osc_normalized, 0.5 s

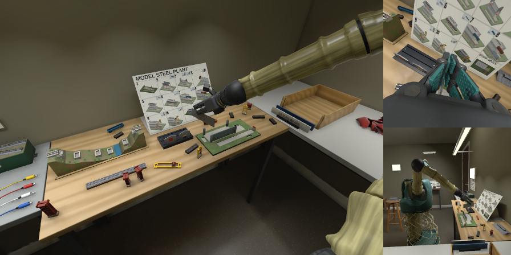R 754 -322 154, 71 31 -63, 40 -92 0, 2. Base. Head -22 38. Camera 130 -34 575, 73 -30 -61, -38 -93 0

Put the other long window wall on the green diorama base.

[-0.026, -0.115, 0.001, 0.003, -0.005, 0.560, 1.00, 0.000, 0.000, 0.000, 0.000, 0.000]
